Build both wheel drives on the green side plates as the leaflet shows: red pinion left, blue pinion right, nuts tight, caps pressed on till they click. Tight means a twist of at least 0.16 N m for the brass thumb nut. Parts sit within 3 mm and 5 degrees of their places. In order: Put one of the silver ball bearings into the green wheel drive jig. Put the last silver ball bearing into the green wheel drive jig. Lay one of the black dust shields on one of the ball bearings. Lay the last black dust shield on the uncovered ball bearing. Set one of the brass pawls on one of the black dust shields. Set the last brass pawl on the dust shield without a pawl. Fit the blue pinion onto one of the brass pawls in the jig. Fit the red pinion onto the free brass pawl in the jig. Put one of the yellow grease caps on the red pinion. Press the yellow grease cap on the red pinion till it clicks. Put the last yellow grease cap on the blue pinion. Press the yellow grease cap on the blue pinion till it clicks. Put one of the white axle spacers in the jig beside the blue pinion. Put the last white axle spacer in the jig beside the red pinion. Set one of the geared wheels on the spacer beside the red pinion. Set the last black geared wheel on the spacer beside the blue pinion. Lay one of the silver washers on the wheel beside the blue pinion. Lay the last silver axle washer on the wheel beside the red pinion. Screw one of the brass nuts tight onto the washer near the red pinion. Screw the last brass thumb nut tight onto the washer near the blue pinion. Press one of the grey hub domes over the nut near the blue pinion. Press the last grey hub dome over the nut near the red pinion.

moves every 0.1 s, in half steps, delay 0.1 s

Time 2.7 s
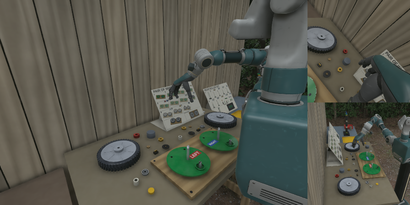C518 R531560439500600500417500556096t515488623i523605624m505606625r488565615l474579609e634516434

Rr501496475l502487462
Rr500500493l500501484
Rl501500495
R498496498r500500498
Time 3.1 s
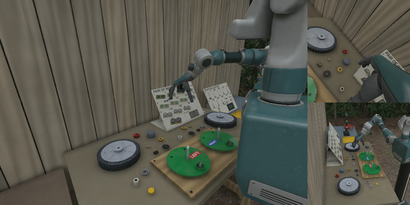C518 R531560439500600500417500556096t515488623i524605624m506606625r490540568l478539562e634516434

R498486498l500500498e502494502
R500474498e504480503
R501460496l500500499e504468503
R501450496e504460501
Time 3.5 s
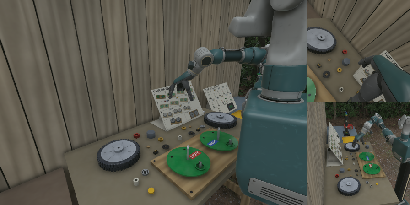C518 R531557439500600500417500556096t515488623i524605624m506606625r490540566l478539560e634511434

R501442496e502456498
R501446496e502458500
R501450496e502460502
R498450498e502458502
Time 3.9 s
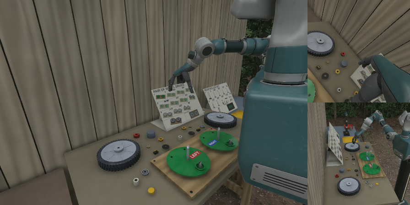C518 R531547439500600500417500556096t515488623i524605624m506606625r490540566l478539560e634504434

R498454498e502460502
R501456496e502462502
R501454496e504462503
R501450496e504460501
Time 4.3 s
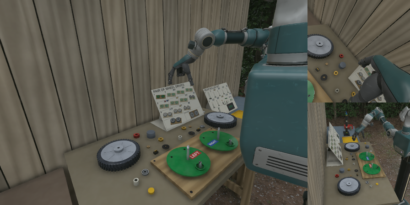C518 R531537439500600500417500556096t515488623i524605624m506606625r490540566l478539560e634492434

R501454496e502462502
R501452496e504462503
R500452498e502460502
R498452498e502458500
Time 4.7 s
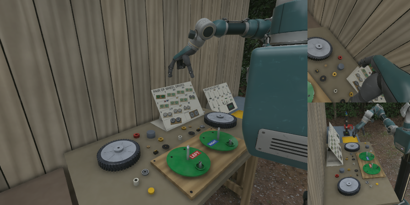C518 R531527439500600500417500556096t515488623i524605624m506606625r490540566l478539560e634483434

R499456496e502464502
R501466496e503470505
R501480496e503482506
hold
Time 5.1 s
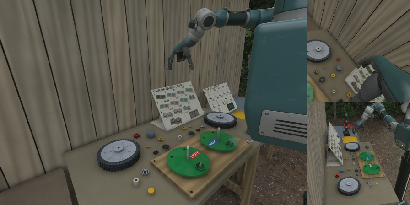C518 R531520439500600500417500556096t515488623i524605624m506606625r490540566l478539560e634475434

hold
hold
hold
hold
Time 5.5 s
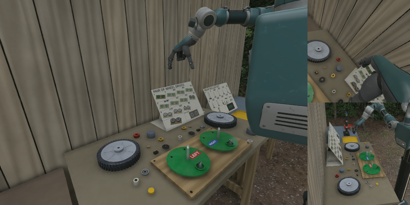C518 R531520439500600500417500556096t515488623i524605624m506606625r490540566l478539560e633475434

hold
R500498498
R501502504
R500510512498498502500
R501518520495498503500
R500526528495496505500
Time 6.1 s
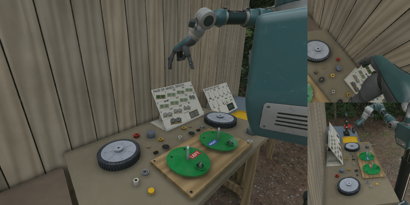C518 R531520441500600499417500556096t515488623i524605624m506606625r490540566l478539560e634477435

R500536532495494505500
R495548534493492505500
R491562533491490505500e497594524
R484574530492488503500e493606525
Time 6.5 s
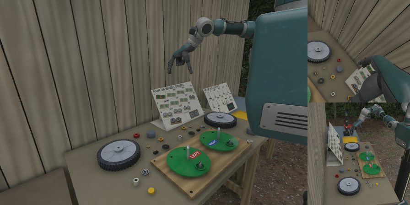C518 R531529448496600494414500552096t515488623i524605624m506606625r490540566l478539560e635494440

R475586523494484503500
R462598511494480503500e467616522
R450606495494476501500e453620520
R436610479494472501500e439618516
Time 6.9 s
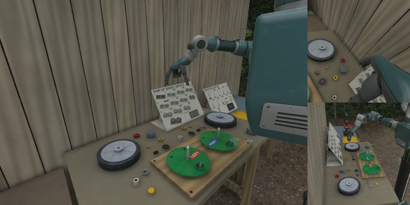C518 R525547452495599487409501541096t515488623i524605624m506606625r490540566l478539560e629519445

R430610464498468502500e436604507
R423610445500464502500e427598502
R417604428502460500500e415592499
R413596415504458501500e408584493
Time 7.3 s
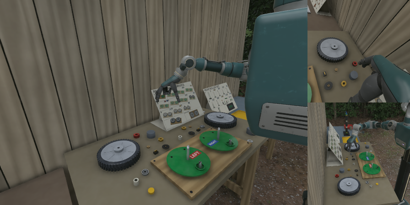C518 R510569444498599484402501518096t515488623i524605624m506606625r490540566l478539560e614539446

R412584405506456501500e407576487
R417572400508456503500e407564483
R423560399510458503500e412552482
R431550402511460506500e418542481
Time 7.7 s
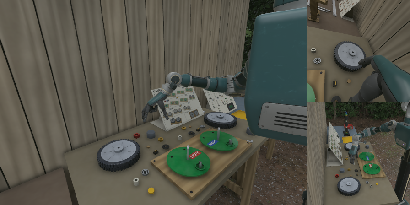C518 R495584429502599488400501491096t515488623i524605624m506606625r490540566l478539560e599550444

R440540407511464506500e424532480
R451530417510468503500e434524481
R461522432510474503500e446516483
R471514448508480503500
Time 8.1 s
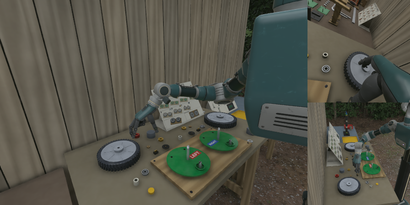C518 R481593409502600496407500464096t515488623i524605624m506606625r490540566l478539560e580558439

R483508463506486503500
R491504479
hold
hold
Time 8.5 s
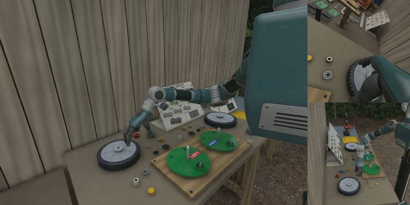C518 R477595403500600500410500456096t515488623i524605624m506606625r490540566l478539560e577559437

hold
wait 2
R503498494
hold
R501498496
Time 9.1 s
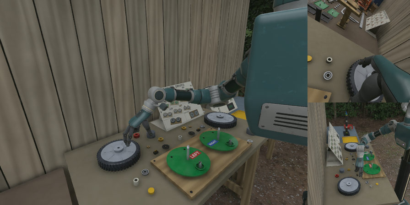C518 R478595403500600500410500456096t515488623i524605624m506606625r490540566l478539560e577559437

hold
hold
hold
R506500483500508500500t500505501i500492501m500495500
R512504469500518500500t500510501i500486501m500489500
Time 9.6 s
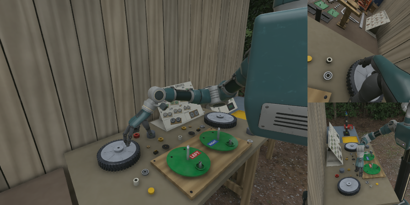C518 R478595403500600500410500457096t515488623i524605624m506606625r490540566l478539560e577559437

R521518450500528500500t500511501i500486501m500488500
R525532439500534500500t500513500i500489500m500488500
R525554435500538500500t500512500i500489500m500488500
R520568444502538500500t500513500i500489500m500488500
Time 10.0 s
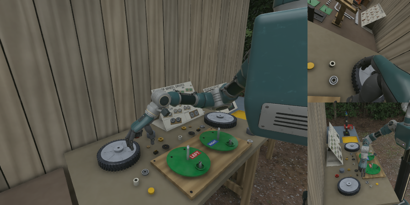C518 R481598395500600499404500472077t515500624i524590626m506594625r490540566l478539560e579564434

R516576458502536498500t500507500i500496500m500489500
R512572473502536500500t500505500i500496500m500495500
R506558487500532500500t500504500m500496500
R503542492500526500500t499500500i500499500m500499500
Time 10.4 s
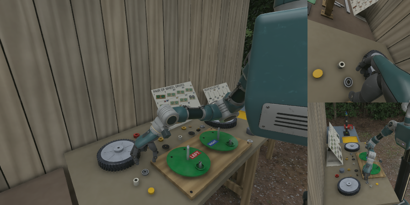C518 R484614387500600500400500501054t515512624i524580626m506581625r490540566l478539560e584577421

R500520498500516500500t500508499i500496499m500495499r500501499l501500499
Rt500501500i500499500m500499500r500501500l501500500
Rt501506500i500497500m500497500
Rt500498500i500502500m500502500r500500501
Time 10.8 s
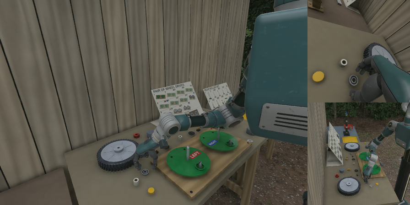C518 R484618386500600499401500511045t515517624i524577625m506577625r490541566l479539560e585579419

Rt500499500i500501500
R496508499t500504500i500495500m500495500
R489524505t500504500i500495500m500495500
R487534506t500505500i500495500
R492534503t500504500i500495500m500495500
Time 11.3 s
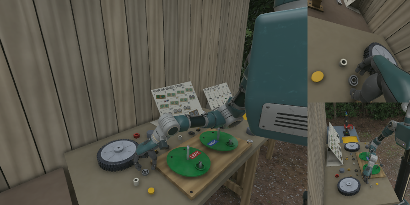C518 R483621387500600499401500511039t515519624i524574625m506574625r490540566l479539560e584579418

R498526500i500495500
R500516498502500500500t500503500i500495500m500496500
Rt500503500i500495500m500495500
Rt500504500i500495500
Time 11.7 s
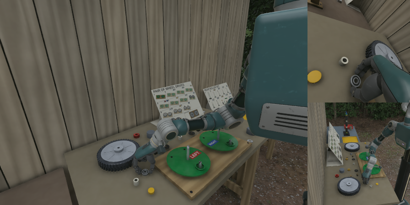C518 R482624388499600499401500511033t515522624i524569625m506570625r490540566l479539560e584580417

Ri500494500m500495500
Rt500505500i500494500m500495500
R504508499t500501500i500493500
Rt500503499i500497499m500500499
Rt500509498i499495498m500498499r500500498l500500499
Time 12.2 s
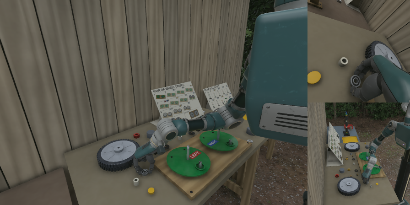C518 R481624388499600500401499511027t515522625i524565626m506563626r490540566l479539560e584580417

Rt501516497i499493498m500496498r500500497l500500497
R506498497500502498500t501516497i498492498m500494498
R505482497500506498500i499491498m500494498r500500497l501500497e495496507
R503454496500510498500i498490497m500493498r500500497l501501497
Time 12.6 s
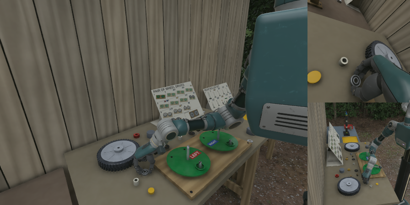C518 R482624388500600500401500512025t515525624i524565626m506564625r490540564l479539557e584580417

R503422496500512500500t501515496
R509402495500514500500r500500497l500500498
R515394494500516500500r500500497l500500498
R521398491500516498500
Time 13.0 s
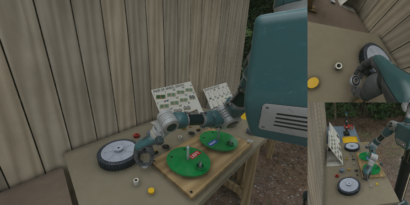C518 R483611388500600499402500519024t515525624i524565626m506563625r490540561l479540555e582579419

R528404490500516498500r500501497l500501498
R530420490502514498500
R528442490502512498500
R519468493500510498500
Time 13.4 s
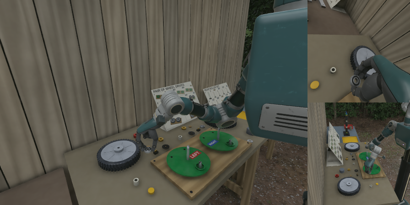C518 R488593386500600500404500530024t515525624i524565626m506563625r490541557l479540552e578578419

R511486495t502515496r499501499l500501499
R503496496
hold
Rr500502499
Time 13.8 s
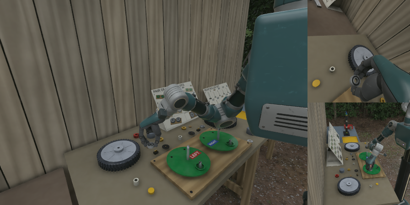C518 R491588386501600500406501534024t515525624i524565626m506563625r490542556l478542551e576578419

hold
hold
B497500496
B489501483
B478502464
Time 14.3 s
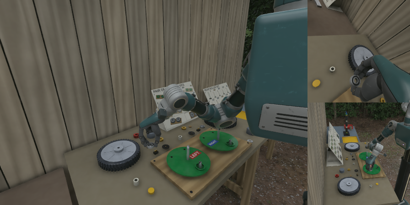C518 R491589386501600500406501534024t515525624i524565626m506563625r490543556l478542551e576578418

B466504446
B458505435
B454506430
B456506431
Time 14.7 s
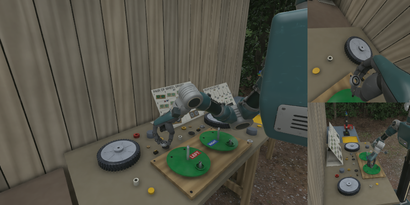C518 R512588389501600500412501548024t515525624i524565626m506563625r490543556l478542551e605578406

B461506438
B470504451
B481502469
hold
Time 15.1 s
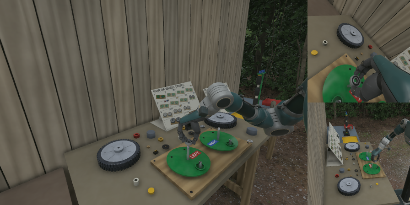C518 R534588388500600500421501561024t515525624i524565626m506563625r490543556l478542551e626578393

hold
hold
hold
hold
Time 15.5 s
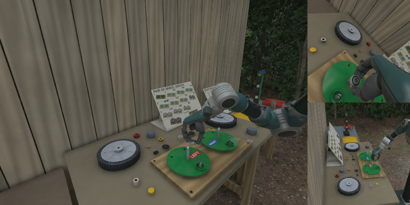C518 R534589390501600499422501562024t515525624i524565626m506563625r490543556l478542551e626578393

hold
hold
hold
hold
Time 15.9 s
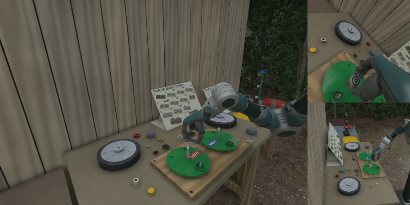C518 R535588389501600499422501562024t515525624i524565626m506563625r490543556l478542551e626578393

hold
R514510488500508500500
R527526479500516500500
R536554473502522500500
